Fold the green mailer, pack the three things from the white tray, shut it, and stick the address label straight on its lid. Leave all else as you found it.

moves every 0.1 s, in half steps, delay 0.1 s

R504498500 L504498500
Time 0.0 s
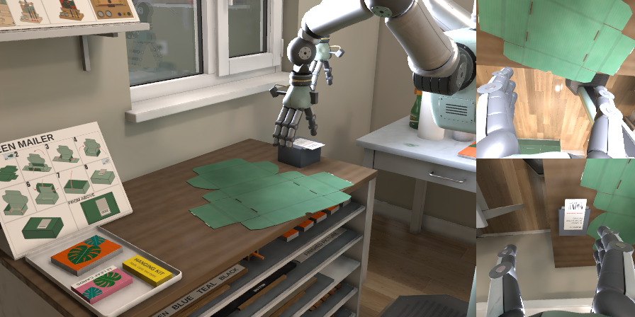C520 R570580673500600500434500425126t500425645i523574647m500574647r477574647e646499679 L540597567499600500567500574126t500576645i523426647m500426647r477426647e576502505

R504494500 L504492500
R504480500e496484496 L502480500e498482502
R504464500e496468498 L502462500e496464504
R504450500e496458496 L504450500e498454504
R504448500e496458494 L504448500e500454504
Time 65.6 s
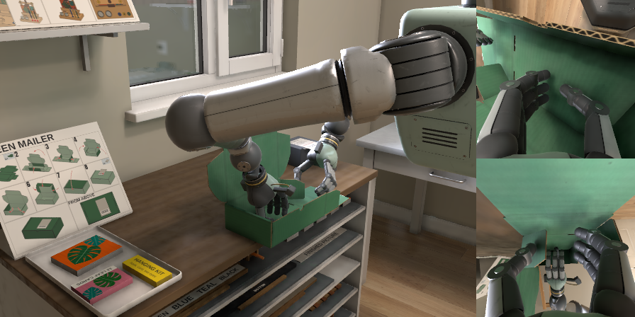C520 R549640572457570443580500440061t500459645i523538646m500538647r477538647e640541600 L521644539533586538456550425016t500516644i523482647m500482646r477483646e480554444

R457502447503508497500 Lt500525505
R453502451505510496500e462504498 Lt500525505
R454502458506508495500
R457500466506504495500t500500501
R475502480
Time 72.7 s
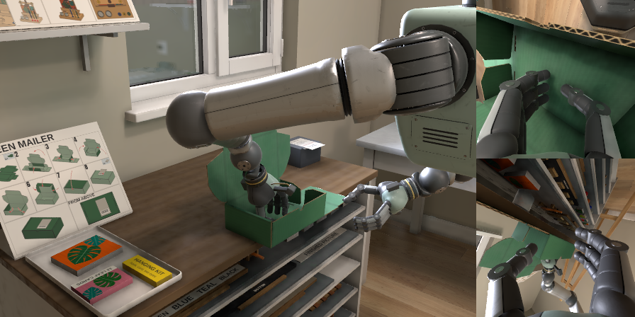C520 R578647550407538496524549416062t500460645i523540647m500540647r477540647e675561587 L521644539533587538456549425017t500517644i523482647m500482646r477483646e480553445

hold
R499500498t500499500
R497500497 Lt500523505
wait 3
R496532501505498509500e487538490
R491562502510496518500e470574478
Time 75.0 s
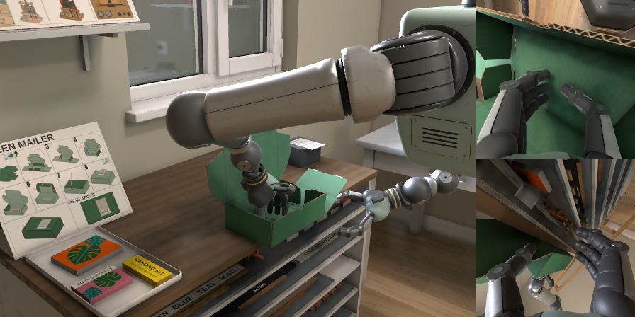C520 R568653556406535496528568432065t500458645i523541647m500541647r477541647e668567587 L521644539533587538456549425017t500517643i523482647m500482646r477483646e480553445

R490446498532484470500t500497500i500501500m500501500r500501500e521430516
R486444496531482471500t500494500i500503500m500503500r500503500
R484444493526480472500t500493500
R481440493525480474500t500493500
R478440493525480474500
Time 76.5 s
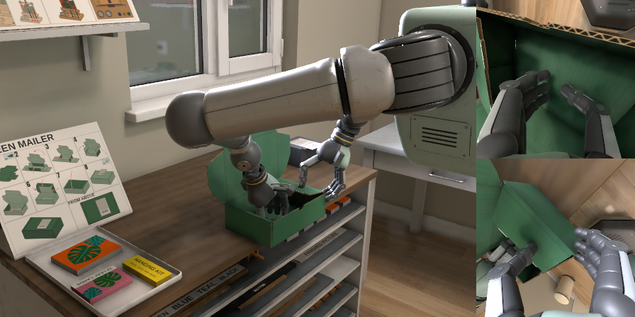C520 R550631553458591498590543505060t500461644i523538646m500538646r477538646e632537600 L521644539533587538456549425017t500517643i523482647m500482646r477483646e480553445

R493530498505494478500t500488502i500505501r500504501
R499538496510488487500t500495501i500498500m500497500r500498500
R506536498513480491500t500504500i500498500m500498500r500498500
R508526501515474493500t500510499i500497500m500498500r500497500
R508518501512476492500m500499500
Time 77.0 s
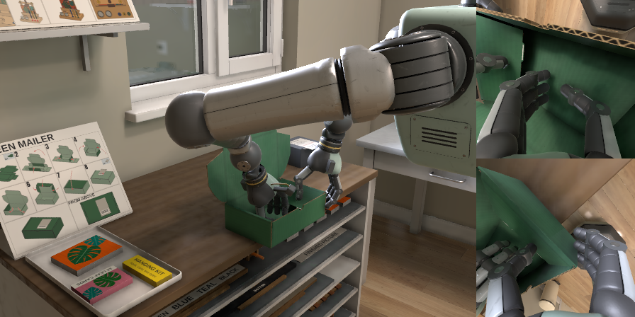C520 R550638553477597503596523516060t500460645i523537647m500537647r477537646e615537597 L521644539533587538456549425017t500517643i523482647m500482646r477483646e480553445

R506514500509480495500
R503510500509482498500t500507499i500498500m500498500r500498500
R503510500513482500500t500506500r500498500 Lt500523506
R500510500517474501500t500506500i500498500m500497500r500497500
R497510503520466502500i500498500
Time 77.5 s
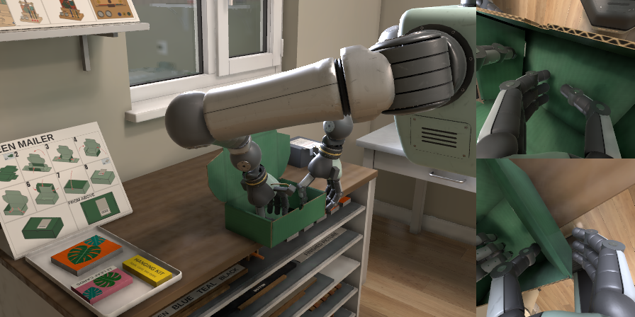C520 R550641554478597509591517537051t500467644i523534647m500535647r477535647e610538596 L521644539533587538456550425017t500517643i523482647m500482646r477483646e480553445

R495508504523464502500t500506499i500497499m500497499r500497499e474496491
R495508504525462502500t500505499i500497499m500497499r500497499e471496491
R497508503523466502500t500505500i500497500r500497500e477500491
R497506503517472501500m500498500
R500504503511482501500t500504499i500498500m500498500r500498500
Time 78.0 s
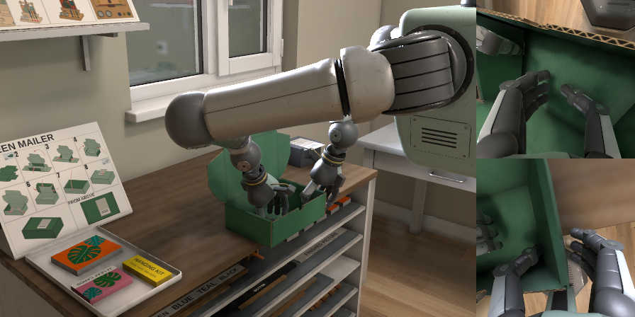C520 R549643555472594521574507567042t500472644i523531646m500532646r477531646e604537593 L521644539533587538456550425017t500517644i523482647m500482646r477483646e480553445

R501504504507490502500t500504499i500497500m500497500r500498500 Lt500524505
R504504505501494502500t500504499r500497500
R507502508498496504500t500505499i500497500m500497500
R507500508495498504500t500506499i500497500m500497500r500497500 Lt500525505
R507500508494498505500t500507499i500497500m500497500r500497500
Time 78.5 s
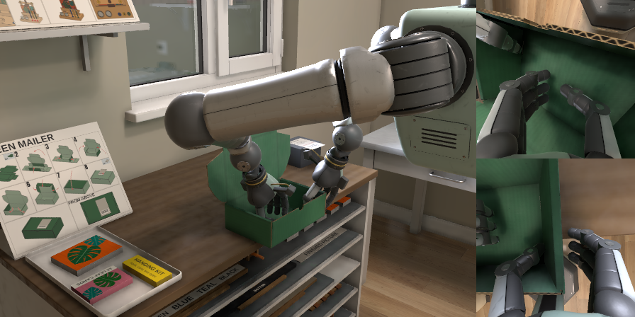C520 R549644556467592522566505575037t500474644i523528646m500529646r477528646e606538594 L521644539533586538456550425016t500516643i523482647m500482646r477483646e480554445

R504498505492498507500t500508499i500497500m500497500r500497500
R504498505492500507500t500510498i500497500m500497500r500497500
R504498505492502507500t500511497i500496499m500496499r500496499
R503498503492500507500t500512496i500496499m500496499r500496499
R503498503494500505500t500513496i500496499m500496499r500496499
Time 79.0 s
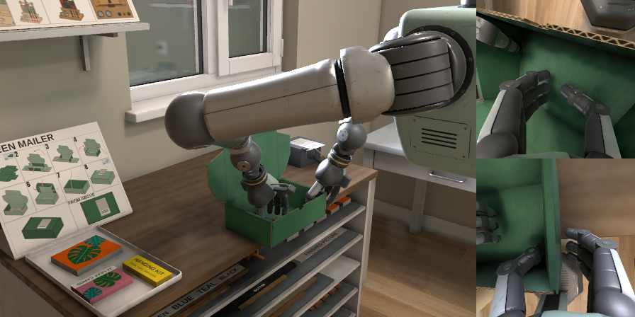C520 R550644556462591516565513575031t500476644i523523646m500524646r477524646e616538597 L521644539533586538456550425017t500517643i523482647m500482646r477483646e480554445

R504498505494500505500t500514496i500496500m500496500r500496500
R504498505492502507500t500514496i500497500r500497500
R505498506494502508500t500515495i500496499m500496499r500496499
R505498506494500508500t500516495i500496499m500496499r500496499 Lt500525505
R507498508492500507500t500517494i500496499m500496499r500495499
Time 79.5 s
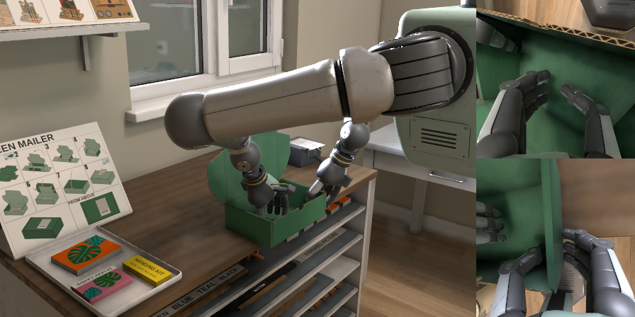C520 R550643556457590511564521574023t500479644i523518645m500519645r477519645e624540599 L521644539533586538456550425017t500517643i523482647m500482646r477483646e480554445

R507498508492500507500t500518494m500496500r500495499
R505498506494502505500t500519492i500496499r500494498
R505498506494502505500t500520492m500496499r500493498 Lt500526506
R505498506492500507500t500521491
Rm500495498
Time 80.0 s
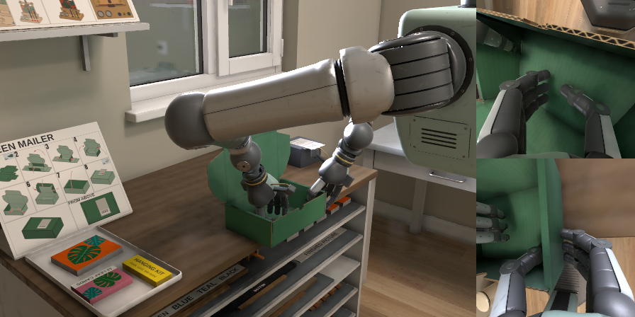C520 R550643556452588505562529573020t500479645i523515645m500517645r477519645e631541600 L521644539533586538456550425017t500517643i523482647m500482646r477483646e480554445

Rt500522490i500497499r500492498
Rt500523490i500496499
Rm500495499r500491498 Lt500526505
Rt500524489
Rt500525488i500495498m500494498r500490497
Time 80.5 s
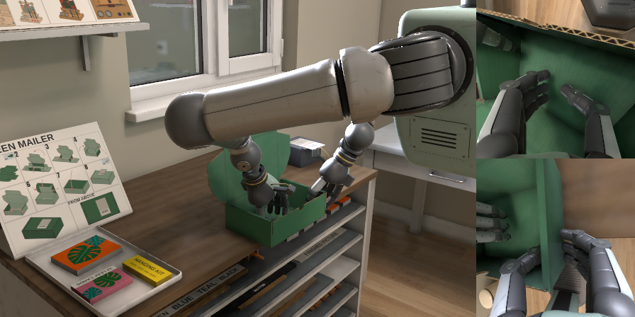C520 R550643556451587504561531573019t500480645i523515645m500517645r477518645e634541600 L521644539533586538456550425017t500517643i523482647m500482646r477483646e480554445

Rt500526487i500493498m500491497r500488496
Rt500525488i500492498m500491497r500488496
Rt500524488m500490497r500487496
Rt500524488i500492498m500490497r500486496
Ri500491497m500489496r500486495
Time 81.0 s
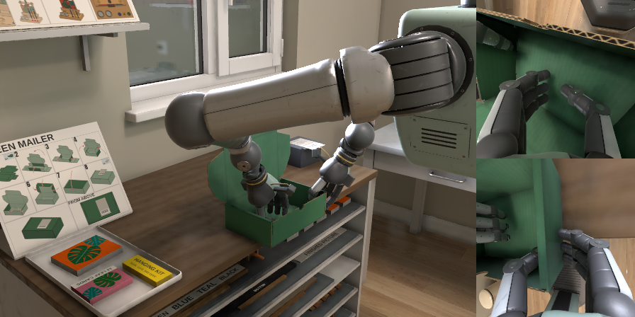C520 R550643557451587504561531572010t500487643i523512644m500514644r477516645e634541600 L521644539533586538456550425017t500517643i523482647m500482646r477483646e480554445

Rm500489496r500486495
Rt500521489i500491497m500489496r500485495
R500496500497502503500
R501496502494502505500i500492497r500486495
R501496502492500507500e534514497
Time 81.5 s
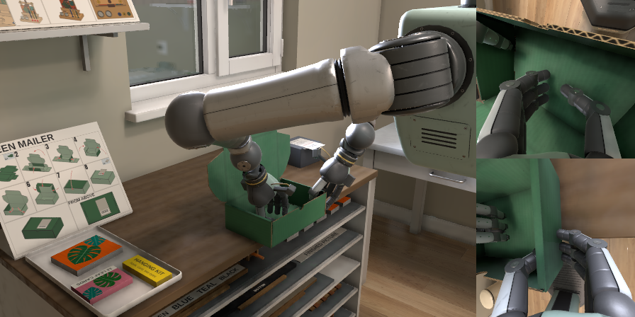C520 R551644557450587503562533572006t500489643i523510644m500512644r477515645e635541600 L521644539533586538456550425017t500517643i523482647m500482646r477483646e480553445

R501496502494500508500e540518497
R501496502494502508500
hold
hold
R499496498503500497500 L499492493t500513504
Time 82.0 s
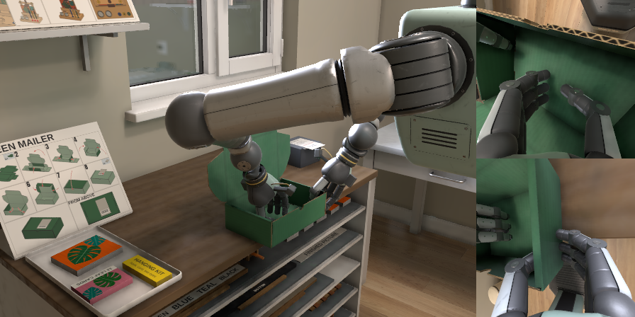C520 R551644557447585500560538570006t500488643i523509644m500512644r477515645e641544600 L521644539533586538456550425017t500517643i523482647m500482646r477483646e480554445

R499496498506500495500 L500462494500500497500t500502502i500502500m500501500r500501500
R499496498508502493500 L505438506512498492500t500492498i500504499m500503499r500503499
R499496496508502493500t500522488i500492497m500489496r500485494 L514428522528496489500t500483494i500506498m500505498r500505498
R499498493509500492500t500517492i500493498m500491497r500488496 L523448539541494483500t500484494i500506498m500506498r500506498
R499500493509500492500t500515493i500494498m500492497r500489496 L527472550550494478500t500502501i500498501m500499501r500498501e508550454
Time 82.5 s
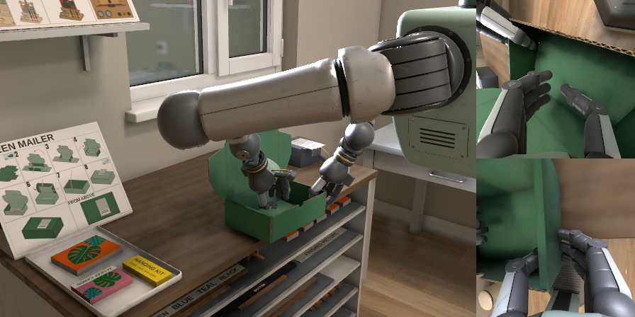C520 R551643557452588505562530572005t500489643i523511645m500512645r477514645e636543600 L523632543537579549461561431011t500514643i523487645m500485645r477486645e478552439

R497502497509500492500t500514493 L524484553550494478500
R499500498509500492500t500514493 L520486548547492481500t500508503
R500500497508500491500 L513494528529494488500
R500500497508500493500r500490496 L505498506
R500500497505500496500 L502498499503500500500
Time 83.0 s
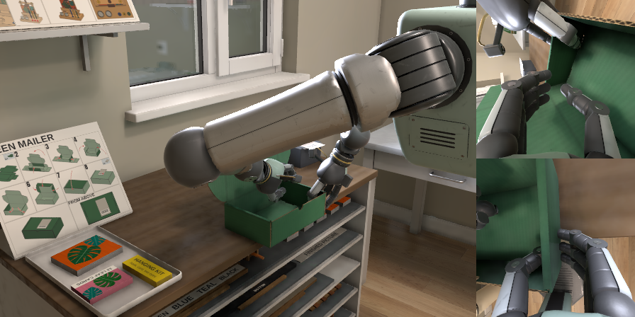C520 R550644557459590513564519574005t500489643i523511645m500512645r477513645e625541599 L528627554543551575475586456016t500518645i523484647m500484647r477483647e481565431

R502500499t500514494i500493497 L502500499
hold
hold
hold
L502498499
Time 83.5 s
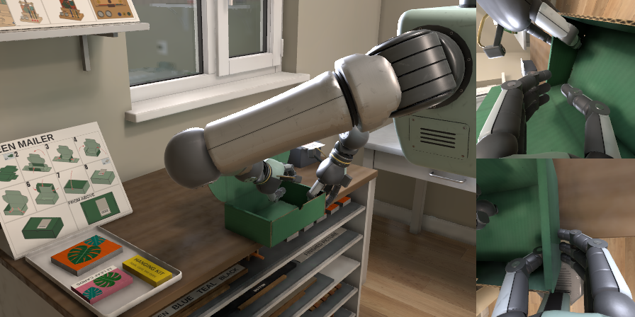C520 R550644557460591514564517575005t500489643i523511645m500512645r477513645e622541598 L528628554543550575475586457017t500518645i523484647m500484647r477483647e482565430

R503500497 L503496497
hold
L502498499
R503500497
hold
R500500500 L500498500
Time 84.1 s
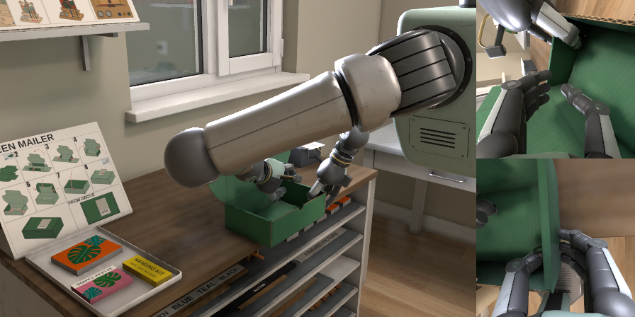C520 R550644557460591514564517575005t500489643i523511645m500512645r477513645e622541598 L528627554543550575475586457017t500518645i523484647m500484647r477483647e482565430

R492496507t500516492i500491496m500490496r500488495 L492496507
R485492516500498500500t500519491i500490496m500489496r500487495 L485492513500498500500
R479490518t500518491 L480490517
R480490517t500513494i500493497m500492497r500490496 L482490516
R488490510i500492497 L491494508
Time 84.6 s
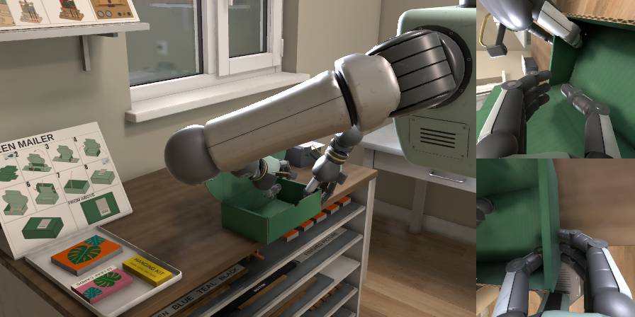C520 R547643560460591513564517575005t500490643i523511645m500512645r477513645e622540599 L524626558543550575475586456017t500518645i523484647m500484647r477483647e481565432

L497496500
Rt500516493i500491497m500490496r500489496
Rt500519490i500489495m500489495r500487495 L502498499
Rt500521488i500488494m500487494r500486494
B507500500
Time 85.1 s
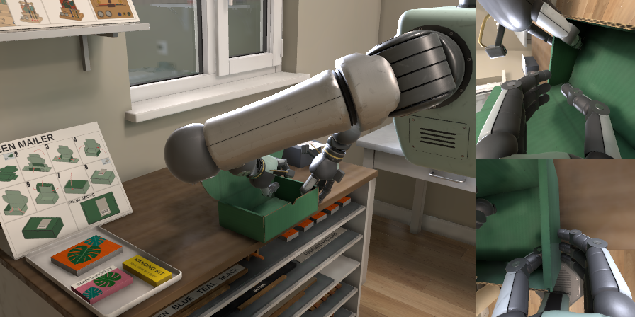C520 R546642561460591513564517575005t500489644i523511645m500512645r477513645e622539599 L524625558543550575475586456017t500518645i523484647m500484647r477483647e481564433

Rt500522489i500488495r500485494 B518500500
B530500500
B539500500
B545500501
B547500501
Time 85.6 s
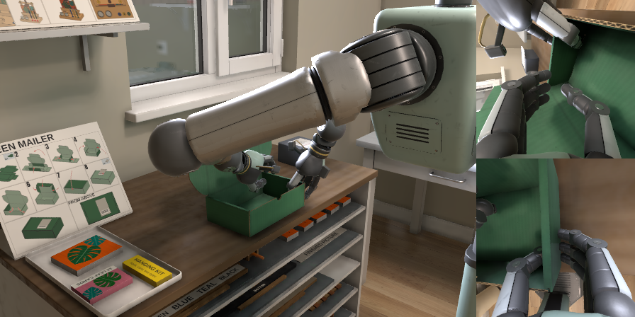C520 R535642570460591513564517575004t500490644i523511645m500512645r477513645e613539606 L513625568543550575475586456017t500518645i523484647m500484647r477483647e473564441

B545500500
B540500500
B531500500
B520500501
hold
